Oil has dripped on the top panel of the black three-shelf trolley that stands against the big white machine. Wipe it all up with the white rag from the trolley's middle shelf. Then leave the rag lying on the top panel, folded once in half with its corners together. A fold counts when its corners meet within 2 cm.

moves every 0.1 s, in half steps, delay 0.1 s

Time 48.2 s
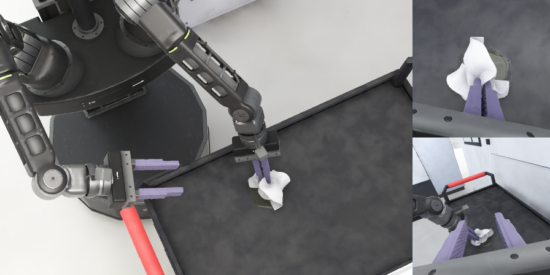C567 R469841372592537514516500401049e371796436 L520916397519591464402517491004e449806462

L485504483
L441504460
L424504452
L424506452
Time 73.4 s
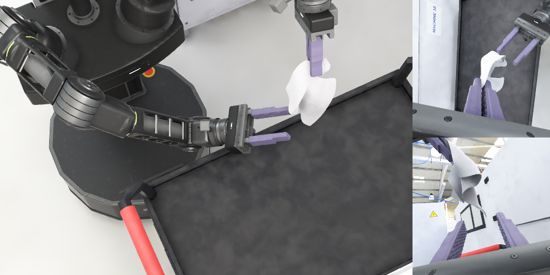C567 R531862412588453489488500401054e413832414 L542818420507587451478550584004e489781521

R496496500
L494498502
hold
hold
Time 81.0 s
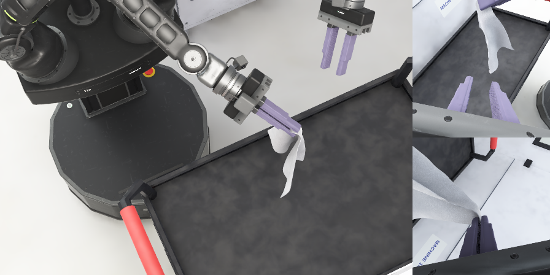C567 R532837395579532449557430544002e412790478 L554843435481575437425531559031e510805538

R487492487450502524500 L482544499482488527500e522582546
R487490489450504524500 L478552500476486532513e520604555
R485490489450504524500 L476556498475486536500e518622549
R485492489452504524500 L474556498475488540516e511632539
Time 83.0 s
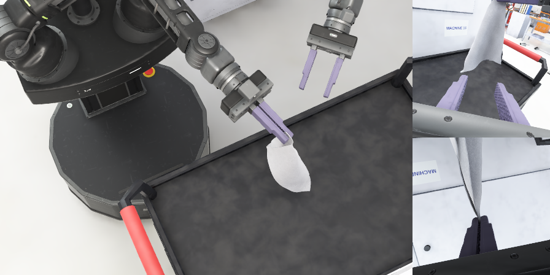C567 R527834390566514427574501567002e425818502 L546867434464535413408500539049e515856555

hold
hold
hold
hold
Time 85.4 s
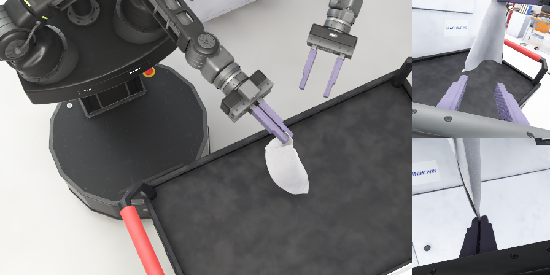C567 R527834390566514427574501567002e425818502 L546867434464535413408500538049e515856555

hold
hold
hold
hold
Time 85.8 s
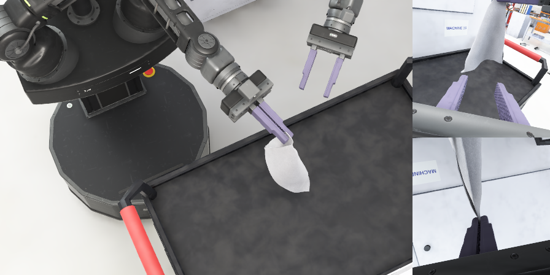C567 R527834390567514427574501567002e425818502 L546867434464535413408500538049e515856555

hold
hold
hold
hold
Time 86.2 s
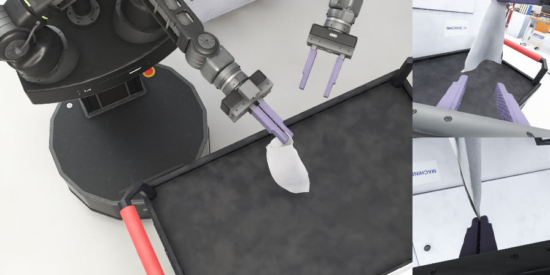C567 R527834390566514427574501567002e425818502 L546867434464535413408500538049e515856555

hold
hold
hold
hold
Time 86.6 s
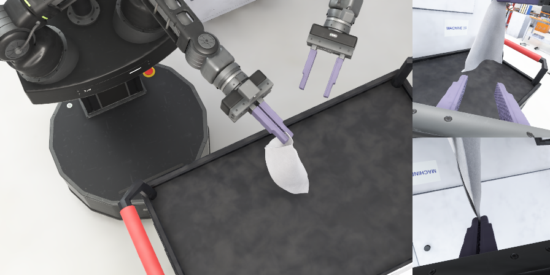C567 R527834390566514427574501567002e425818502 L546867434464535413408500538049e515856555

hold
hold
hold
hold
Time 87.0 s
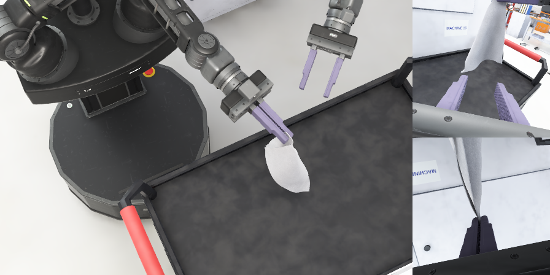C567 R527834390567514427574501567002e425818502 L546867434464535413408500538049e515856555

hold
hold
hold
hold
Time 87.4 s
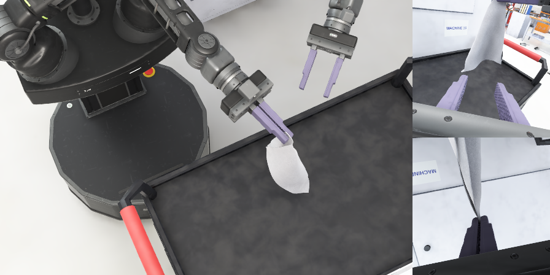C567 R527834390567514427574501567002e425818502 L546867434464535413408500538049e515856555

R493502487508504505500 L487500491498500500500e500514498
R492506475517508511500 L479502482496498500500e498530496
R490502471519508513500 L474504478e498528496
R490498475517508511500 L476504478498498500497e498516498
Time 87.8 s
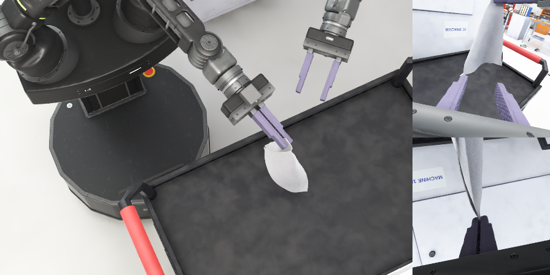C567 R527835386563523425577499564002e423807495 L543867431464533413407500538049e515860555

R490496475517510511500 L476504480496498500500e498510500
R490498475517510511500 L477504482496498502500
R490498473517510511500 L478504480
R490498473517512511500 L476504480498498500497
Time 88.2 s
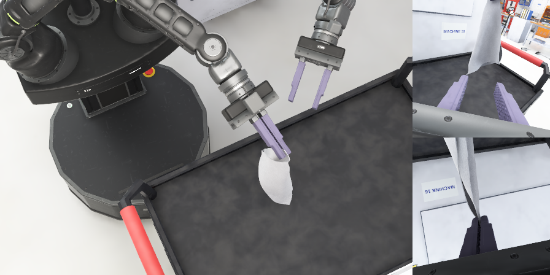C567 R525835380554538425581498558002e416793474 L539869426465531411407500537046e514862555

R490500473517512511500 L476504480496498500500
R490502477515512511500 L479504482496498500500
R490500481513510509500 L479502484
R491500485511508507500 L483500487498498500500
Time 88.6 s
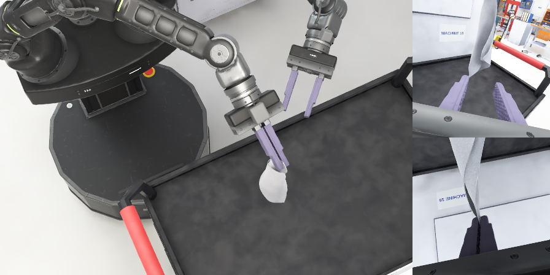C567 R524835374544551426587498550002e416794460 L534870422466529410406500535045e514864554

R491498487509508507500 L485500489
R493498487506506506500e514524471 L487502493498500500500
R495500492504504502500e506514479 L492500497498500500500
hold
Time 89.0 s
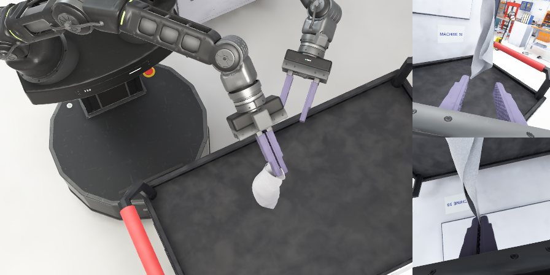C567 R523835371537558427589500546002e418798453 L532871419467528410406501535045e514865554

R496498502
hold
hold
hold
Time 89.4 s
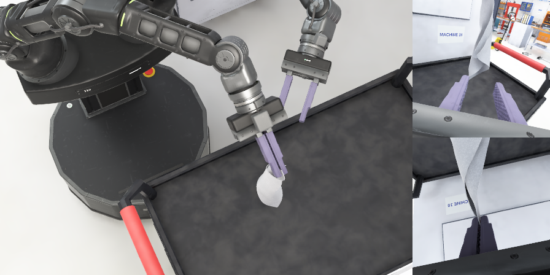C567 R523835371537558427589499545002e418798452 L532871419467527410406501534045e514865554

L496498500
hold
hold
hold
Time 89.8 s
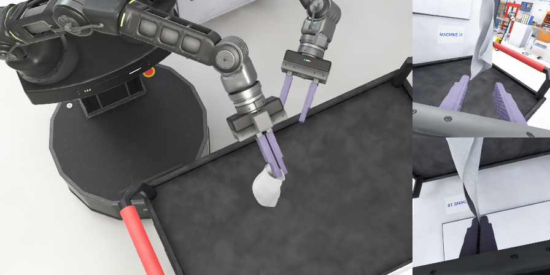C567 R523835371537558427589499545002e418798452 L531871419467527410406501534045e514865554

hold
hold
hold
hold
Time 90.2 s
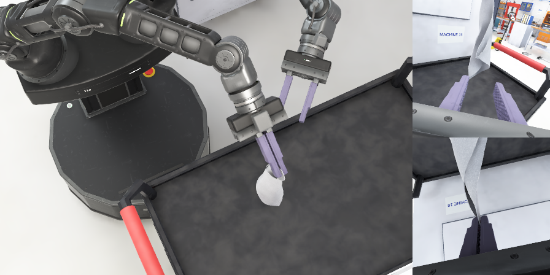C567 R523835371537558427589499545002e418798452 L531871419467527410406501534045e514865554

hold
hold
hold
hold
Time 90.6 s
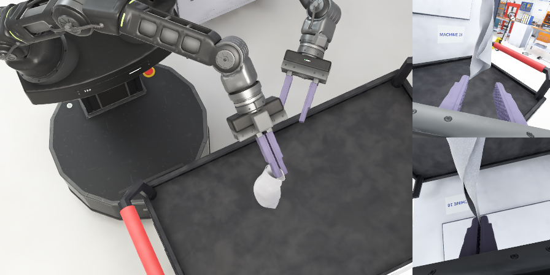C567 R523835371537558427589499545002e418798452 L531871419467527410406501534045e514865554

hold
hold
hold
hold
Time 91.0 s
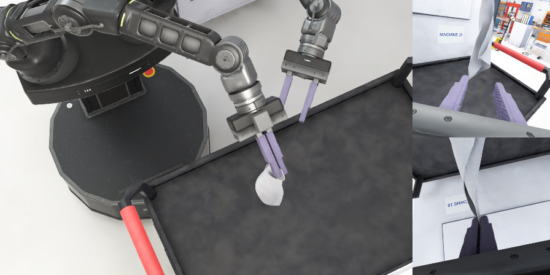C567 R523835371537558427589499545002e418798452 L531871419467527410406501534045e514865554

hold
hold
hold
hold
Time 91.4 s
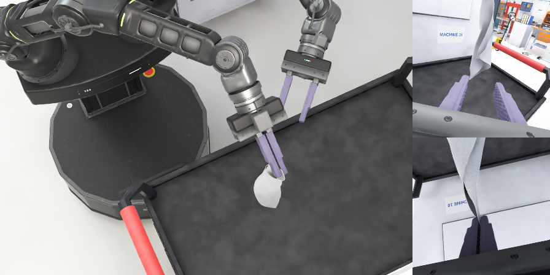C567 R523835371537558427589499545002e418798452 L531871419467527410406501534045e514865554

hold
hold
hold
hold
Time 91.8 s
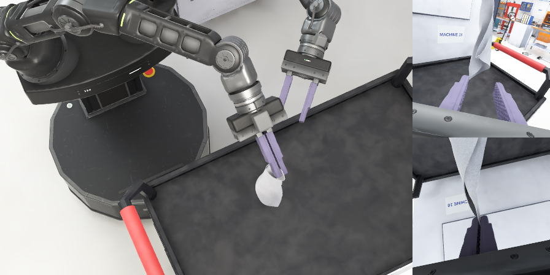C567 R523835371537558427589499545002e418798452 L531871419467527410406501534045e514865554

hold
hold
hold
hold
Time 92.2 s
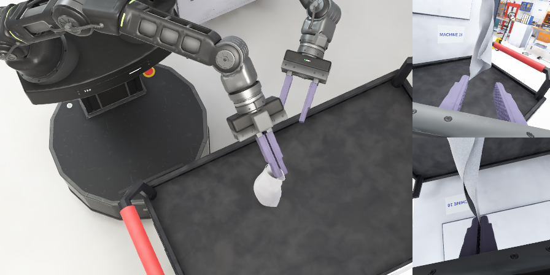C567 R523835371537558427589499545002e418798452 L531871419467527410406501534045e514865554

L498490472504514498496
L498482442508526495492
L497478430510532495500
L495478432508534497489
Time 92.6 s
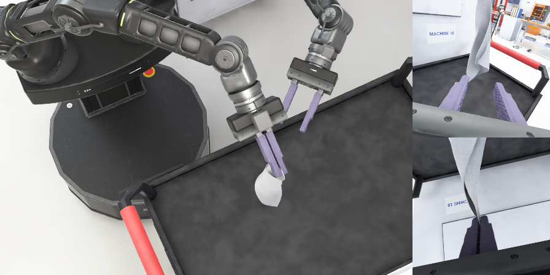C567 R523835371537558427589499545002e418798452 L532868411456532416412501547045e520863544

L493478440504530498500
L494480450502524498500
L497484462502518500500
L496488474500512500500
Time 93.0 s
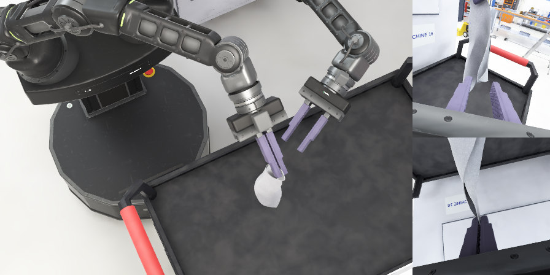C567 R523835371537558427589499545002e418798452 L531864398439534429424500565034e528857519

L497494488
hold
L498498502500500500500
hold
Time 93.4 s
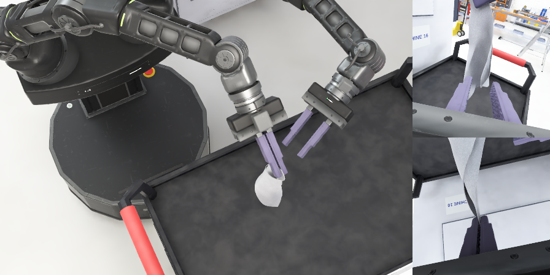C567 R523835371537558427589499545002e418798452 L531863396436534431427500568034e529856512

hold
L496498500
hold
hold
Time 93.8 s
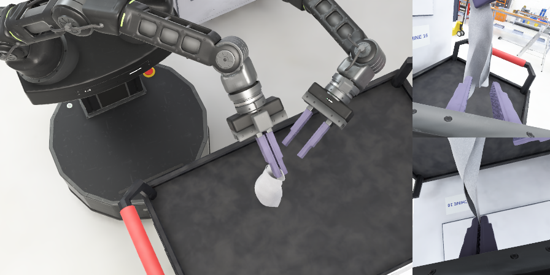C567 R523835371537558427589499545002e418798452 L531863395436534431427500568034e529856511

hold
L496498498500500500493
L491496491
L485496481500500500486
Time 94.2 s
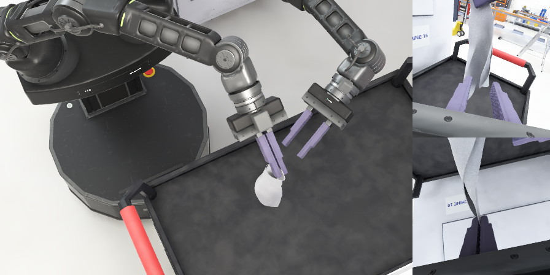C567 R523835371537558427589499545002e418798452 L531863395436534431427500568034e529856511

L480496475
L480498473500500498491
L480500477
L480502479
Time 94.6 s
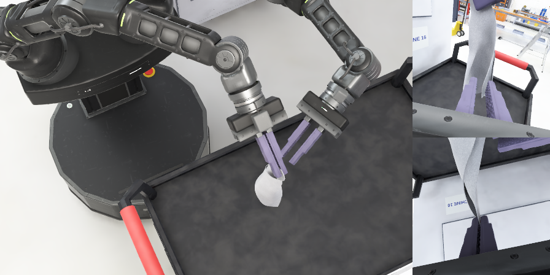C567 R523835371537558427589499545002e418798452 L527863389436534432427500568018e529856508

L483504485
L485504489
L487502491
L485502493
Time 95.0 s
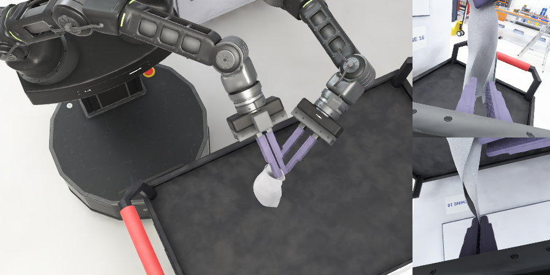C567 R523835371537558427589499545002e418798452 L524865386436535432427500568018e528856506

L485504493
L488504495
L488506497496500502500
L490508499494500504500
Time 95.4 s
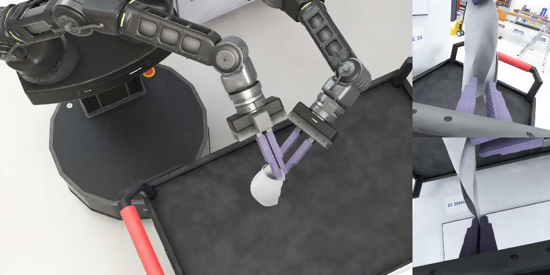C567 R523835371537558427589499545002e418798452 L522866384436534431427500568018e528857505

L494508500492500507500
L496508502492500507500
L498510504493500509500
L498510504491500509500
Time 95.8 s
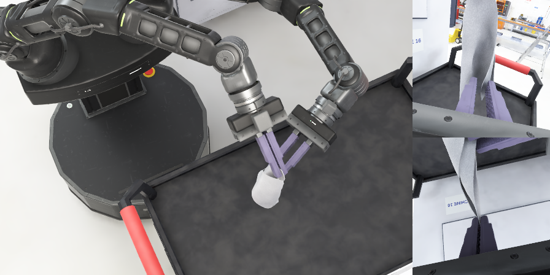C567 R523835371537558427589499545002e418798452 L521868384434527430427500568018e528862506

hold
hold
hold
hold
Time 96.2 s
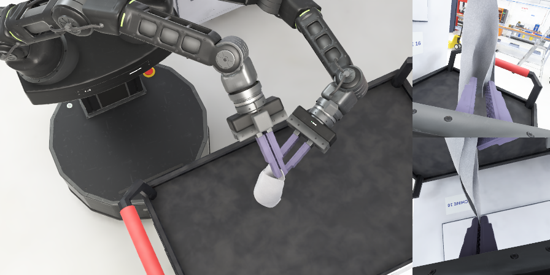C567 R523835371537558427589499545002e418798452 L521869385433522429427500568018e527866507

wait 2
L496500494
L495502488
L493504487
L491504491
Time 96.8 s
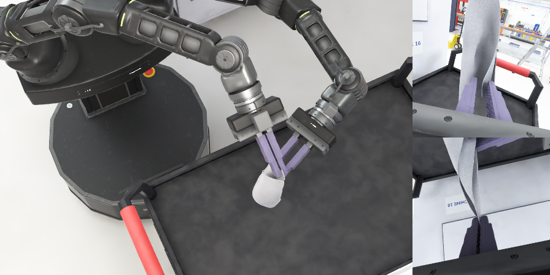C567 R523835371537558427589499545002e418798452 L521870383433523429427500568018e527866505

hold
L496498498
L496498500500500500491
L496498500500500500491
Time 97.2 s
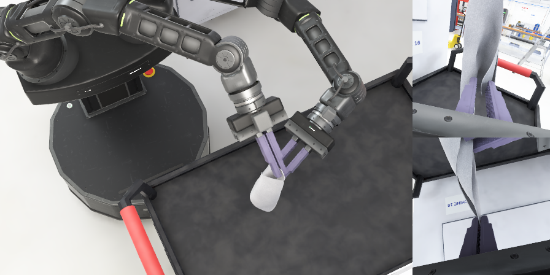C567 R523835371537558427589499545002e418798452 L520871382433523429427500568018e526867504

L496498502500500500491
hold
L498496500500500500495
hold
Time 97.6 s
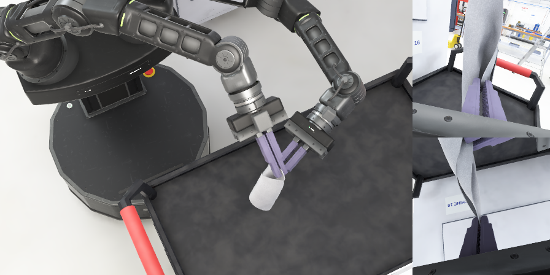C567 R523835371537558427589499545002e418798452 L520871382433523429427500568007e526867504

L498498500500500500495
hold
L496498502
hold
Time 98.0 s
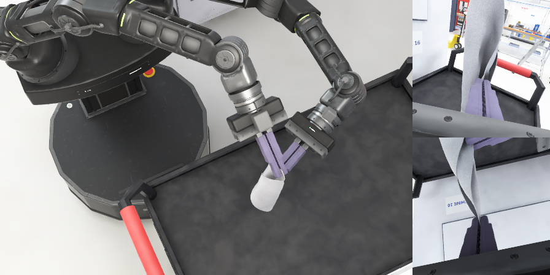C567 R523835371537558427589499545002e418798452 L520871382433522429427500568002e526867504

hold
hold
R481498508505510490500 L497492516505496488500
R465498513512518479500 L498486530510492477500
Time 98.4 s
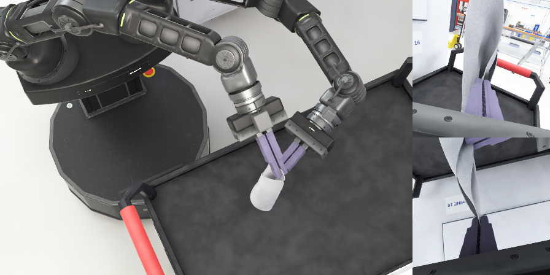C567 R522835371537558427590498544002e418798452 L520871382434524429427500568002e526867504

R459496517516522475500 L499482538514492473500
R461500515518522475500e472472506 L499482536514492473500
R463504513518522477500e470474504 L501484534512492473500e504436546
R463506515518522477500e473476508 L498486532510492473500
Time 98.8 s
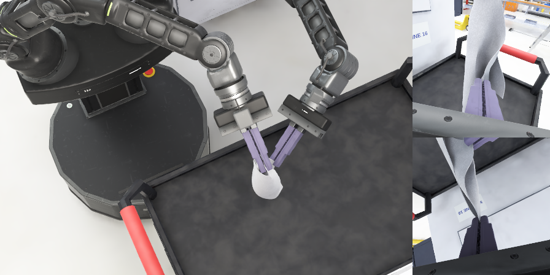C567 R514836374537559428593476528002e412791456 L521867390446543428423509563002e529856515

R463508517518522477500e475480512 L497488534510492473500
R463510517518520477500 L499488534510492473500
R463512517520520478500 L499486534510494471500
R463514517522520478500 L496486532510494471500
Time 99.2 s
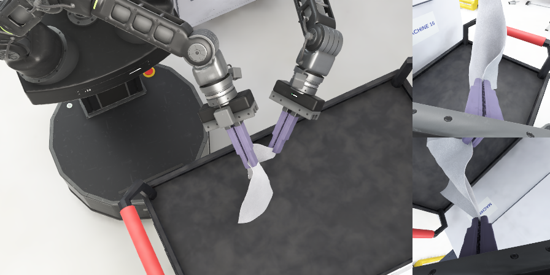C567 R507838378537563431590456508002e405785458 L521865397461559429423521560002e528842525

R465518517522520478500 L496488530508494471500
R465522517523520480500 L494488531506496471500
R467524521525518480500e471486490 L494490531506496471500
R469526520525518480500e467486486 L494490531506496469500
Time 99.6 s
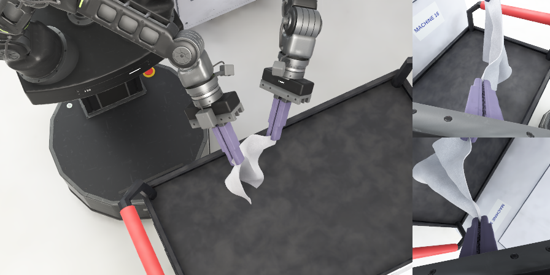C567 R500843381537568437581443486002e399781459 L520863404478570431426534558002e524829532

R467530519527518480500e467486483 L492490529506498469500
R470532522527516480500e467488483 L492492529506498471500
R470534522527516480500e467490483 L492492527506498471500
R472536522529516482500e466492477 L490494527504500470500
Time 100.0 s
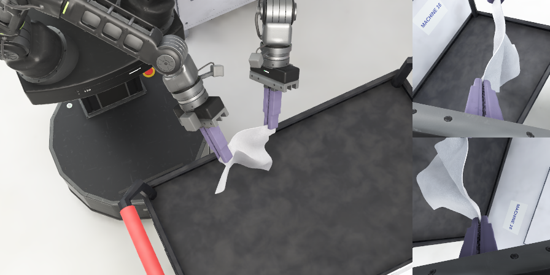C567 R493850386541573446568436464002e391778456 L519861410496575434434548558002e518818539

R472534522529514482500e468492476 L490496525504500470500
R473534520527512484500e468494478 L492496523504500474500
R479528518521510486500e474498478 L491494519502502478500
R485520513515508491500 L493496515503502484500
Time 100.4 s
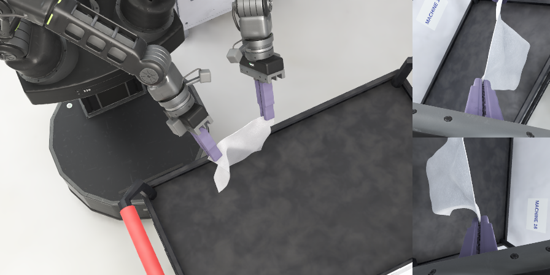C567 R488858390545578457554437444002e384776451 L518860416513576436446559560002e511810543

R490510507510504495500 L495498508501500492500
hold
hold
R494498500
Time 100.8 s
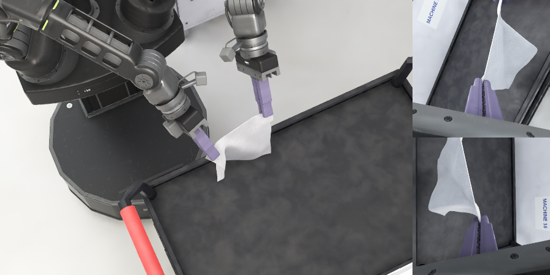C567 R487860392547579460551439439002e382776449 L517860417517576437449562560002e509808544

hold
hold
hold
L498498502
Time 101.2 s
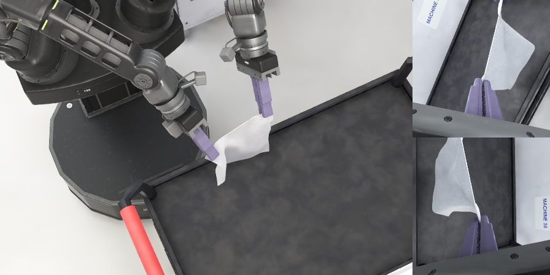C567 R487860392547579460551439440002e381776449 L517860417517576437449562560002e509808544

hold
hold
hold
hold
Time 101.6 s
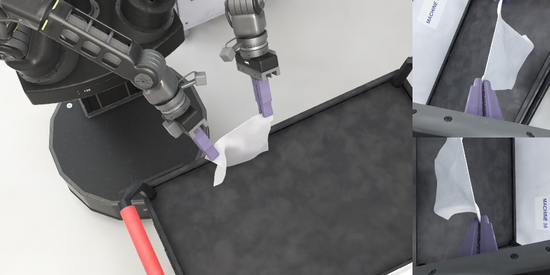C567 R487860392547579460551439440002e381776449 L517860417517576437449562560002e509808544

hold
hold
hold
hold
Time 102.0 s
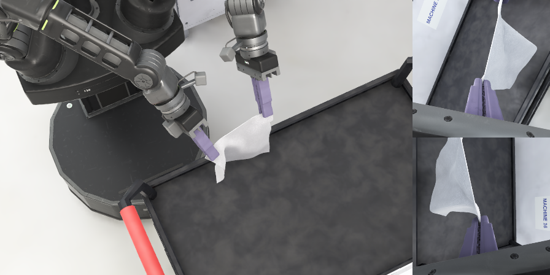C567 R487860392547579460551439440002e381776449 L517860417517576437449562560002e509808544

hold
hold
hold
hold
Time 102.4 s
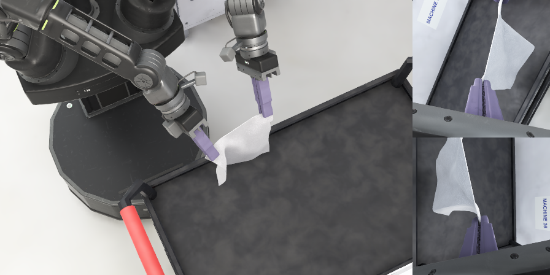C567 R487860392547579460551439440002e381776449 L517860417517576437449562560002e509808544

hold
hold
hold
hold
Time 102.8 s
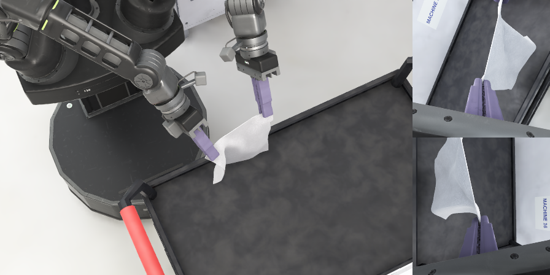C567 R487860392547579460551439440002e381776449 L517860417517576437449562560002e509808544

hold
hold
hold
hold
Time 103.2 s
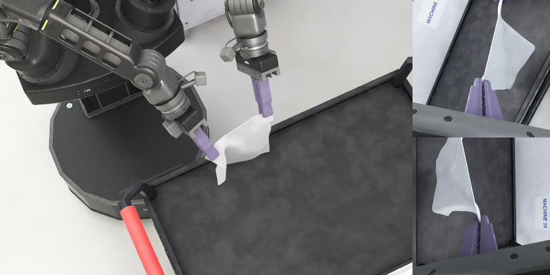C567 R487860392547579460551439440002e381776449 L517860417517576437449562560002e509808544

hold
hold
hold
hold
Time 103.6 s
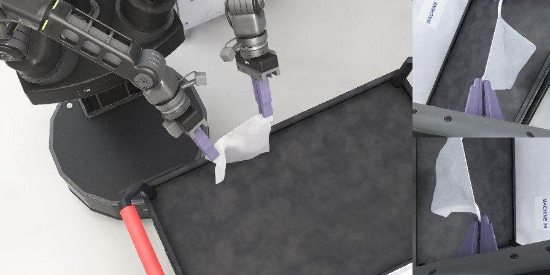C567 R487860392547579460551439440002e381776449 L517860417517576437449562560002e509808544

hold
hold
hold
hold
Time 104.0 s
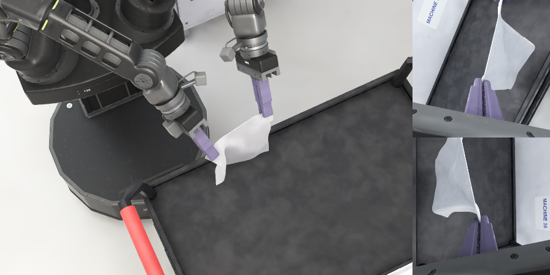C567 R487860392547579460551439440002e381776449 L517860417517576437449562560002e509808544

hold
hold
hold
hold
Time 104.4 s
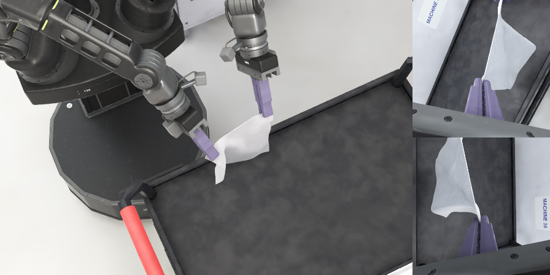C567 R487860392547579460551439440002e381776449 L517860417517576437449562560002e509808544

hold
hold
hold
hold
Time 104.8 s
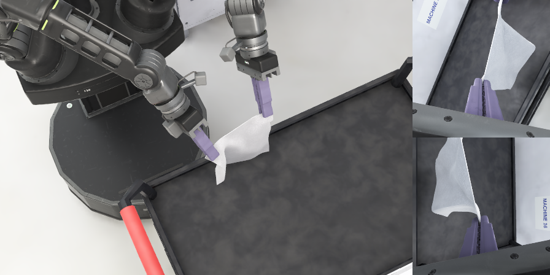C567 R487860392547579460551439440002e381776449 L517860417517576437449562560002e509808544

L498498502500500498500
R498504498500504506500 L498500500498502496500
R498510496499506512500 L500504498494502496500
R498512496499508514500 L502506498492502497500
R496510494499508512500 L500504500492502497500
